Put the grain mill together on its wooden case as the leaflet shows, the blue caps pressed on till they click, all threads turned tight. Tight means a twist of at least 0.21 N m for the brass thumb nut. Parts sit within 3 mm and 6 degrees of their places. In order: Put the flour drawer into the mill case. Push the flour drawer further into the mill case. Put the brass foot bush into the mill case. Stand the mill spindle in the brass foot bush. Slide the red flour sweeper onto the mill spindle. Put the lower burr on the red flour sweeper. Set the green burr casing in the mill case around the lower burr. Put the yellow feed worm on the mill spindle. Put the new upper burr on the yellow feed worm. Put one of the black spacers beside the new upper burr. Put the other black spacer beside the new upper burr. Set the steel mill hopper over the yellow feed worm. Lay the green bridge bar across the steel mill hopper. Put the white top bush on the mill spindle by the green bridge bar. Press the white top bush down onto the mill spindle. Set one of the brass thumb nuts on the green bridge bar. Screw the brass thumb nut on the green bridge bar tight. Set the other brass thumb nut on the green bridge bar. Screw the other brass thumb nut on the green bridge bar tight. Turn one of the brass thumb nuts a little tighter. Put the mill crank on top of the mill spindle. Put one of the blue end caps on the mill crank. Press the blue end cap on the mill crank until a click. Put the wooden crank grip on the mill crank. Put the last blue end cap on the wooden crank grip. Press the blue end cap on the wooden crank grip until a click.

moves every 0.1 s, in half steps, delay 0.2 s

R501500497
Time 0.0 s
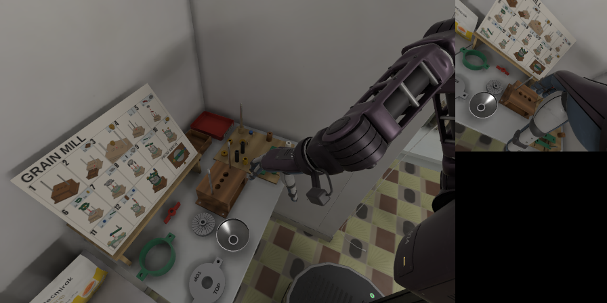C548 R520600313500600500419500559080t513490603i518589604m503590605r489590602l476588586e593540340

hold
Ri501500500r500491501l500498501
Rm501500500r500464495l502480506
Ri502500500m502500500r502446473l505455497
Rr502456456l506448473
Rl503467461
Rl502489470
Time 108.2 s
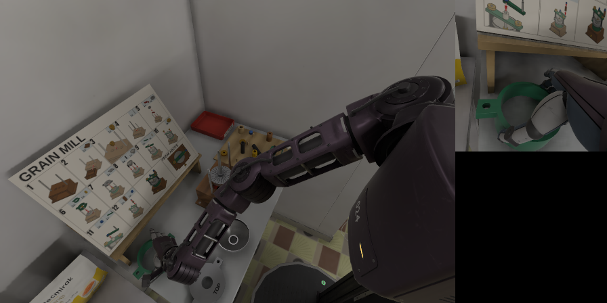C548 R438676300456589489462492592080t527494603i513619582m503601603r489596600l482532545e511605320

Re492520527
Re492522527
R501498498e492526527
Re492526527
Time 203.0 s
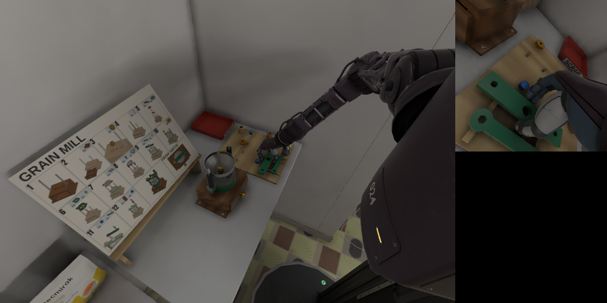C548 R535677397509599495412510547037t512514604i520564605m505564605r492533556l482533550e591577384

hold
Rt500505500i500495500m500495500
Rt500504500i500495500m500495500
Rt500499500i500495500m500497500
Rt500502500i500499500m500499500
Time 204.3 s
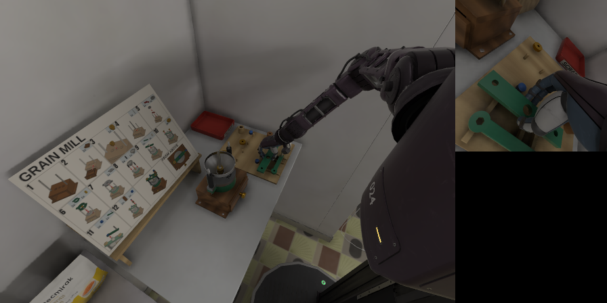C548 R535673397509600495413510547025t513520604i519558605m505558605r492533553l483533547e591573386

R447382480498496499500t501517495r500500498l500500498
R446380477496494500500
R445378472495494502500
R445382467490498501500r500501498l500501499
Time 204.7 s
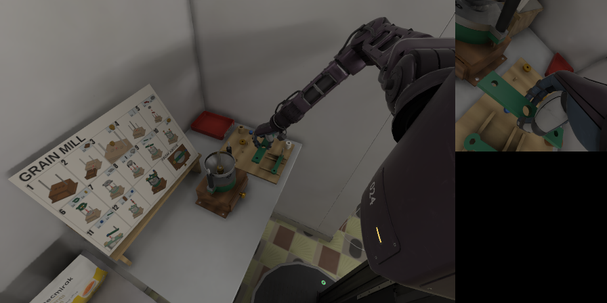C548 R527653394510599496412511546025t513520604i519558605m505558605r492533550l482533545e589557391

R442388459487500502500
R436396451487502502500
R429412438490502501500
R416436424497504501500t500517496r499501499l500501499
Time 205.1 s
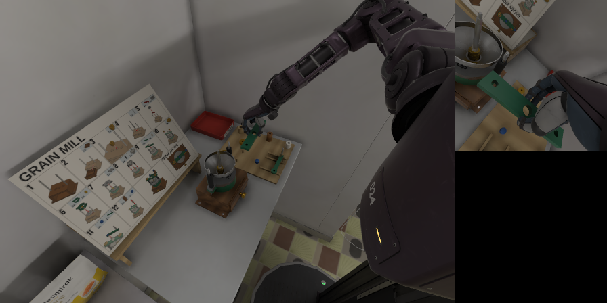C548 R516629388509599490411512543025t513520604i519558605m505558605r492534548l482534544e588545392

R408466418504504500500e434646487
R405492416510506499500e401642477
R414510423513504498500e389598473
R438522443513502498500e416556479
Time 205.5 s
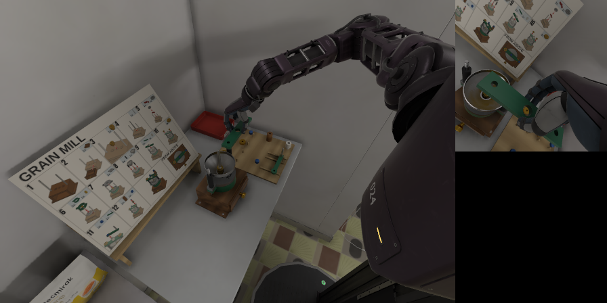C548 R501616375508599488411513545025t512520604i519558605m505558605r492535547l482535543e582561391

R467526468e454522488
R491518488
hold
hold
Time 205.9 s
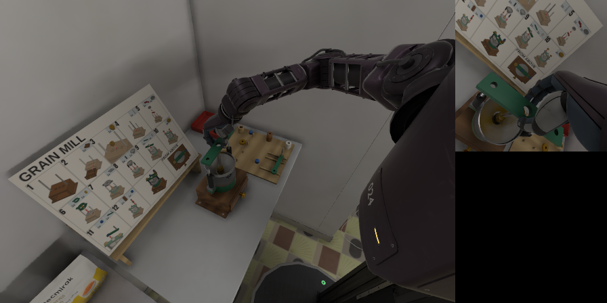C548 R487619364510599495412511547025t511520604i519558605m505558605r491535547l482535543e564575387

hold
hold
R501502498499502502500t502518495m500492498r500501500
R502506496498504504500e505494503
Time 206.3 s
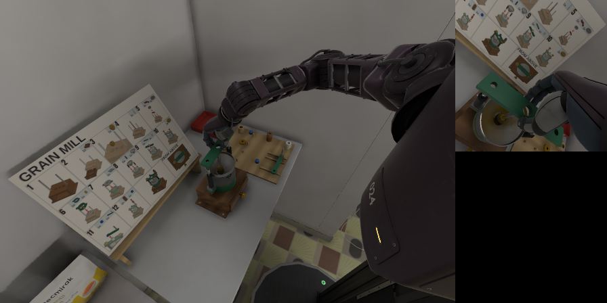C548 R488620363509599495412511547025t511520604i519558605m505558605r491535547l482535543e564575387

R503510495498504504500e503490504
R502510496e501492503
R499512497e502498501
R499512497
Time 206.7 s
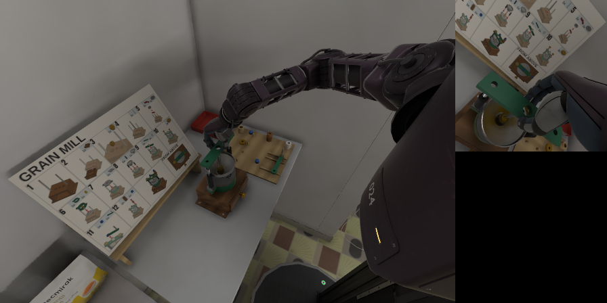C548 R488622363508600494413510549025t512520604i519558605m505558605r491536547l482535543e565575387

R500512496
R501510498
R501510498
R501510498
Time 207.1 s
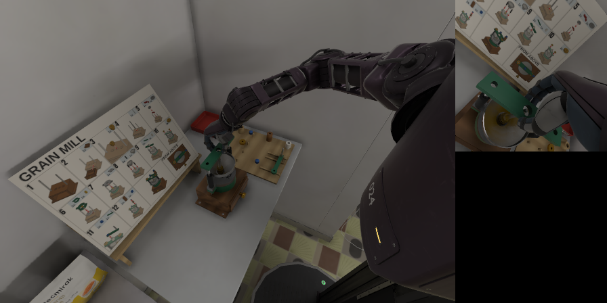C548 R488624363507600493413510549025t512520604i519558605m505558606r491536547l482535543e565575387

R501510498
R501510498
R501510498
R499512497
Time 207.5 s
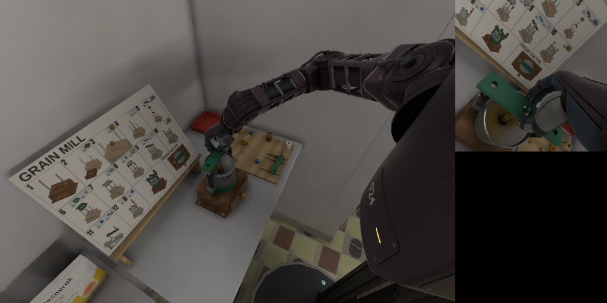C548 R488626363507600493413510549025t512520604i519558605m505558606r491536547l482535543e565576387

R499512497t503517495m500491497
R501512498
R501510498
R501510498
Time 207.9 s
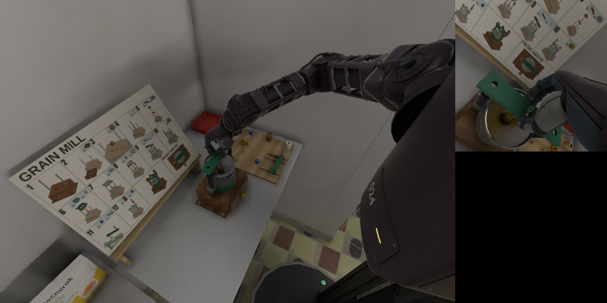C548 R488629363507600493413510549025t512520604i519558605m505558606r491536547l482535543e565577386

R499510497
R499510497
R499512497
R501512498
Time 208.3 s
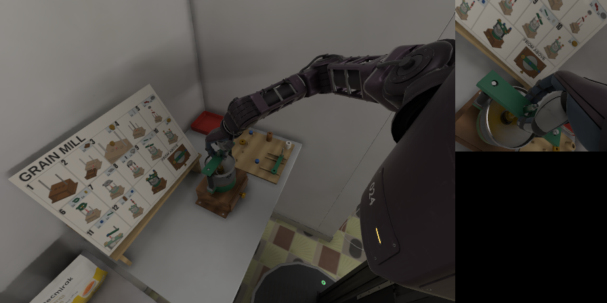C548 R488631363507600493413510549025t512520604i520558605m506558606r491536547l482535543e565578386

R501510498
R499510497
R499508497
hold
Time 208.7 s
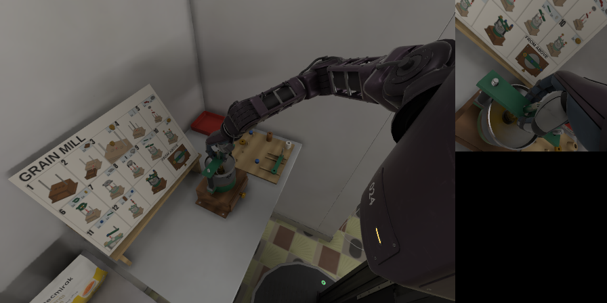C548 R488634363507600493413510549025t513520604i520558605m506558605r491536547l482535543e565579386

hold
R501502498t502513497i499493498m499494498
Rt500505499i500498499m500498499
Rt500499500i500501500m500501500
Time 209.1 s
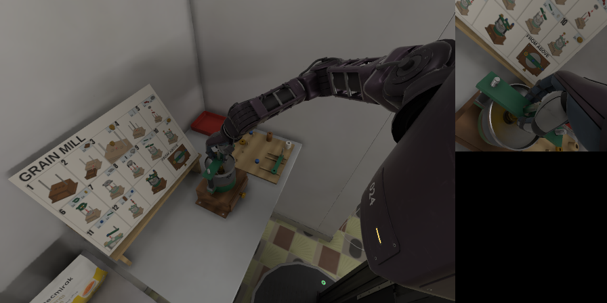C548 R488635363507600493413510549025t513520604i520558605m506558605r491536547l482535543e565579385

Rt500497500i500503500m500503500
R501500498t500495500i500505500m500505500
R502494501t500495500i500506500m500507500r500500501l500499503
R508472514502502501500t500497500i500504500m500504500r500498505
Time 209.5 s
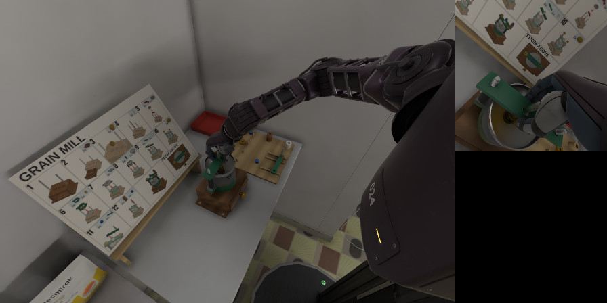C548 R488635363507600493413510549029t512518604i520559605m505560605r491536547l482535543e565579385

R518452533504506502500r500499504l500498505
R544442561505512503500l500500503
R570444584506518506500r500500502l500500502
R594462595506522506500l501500501
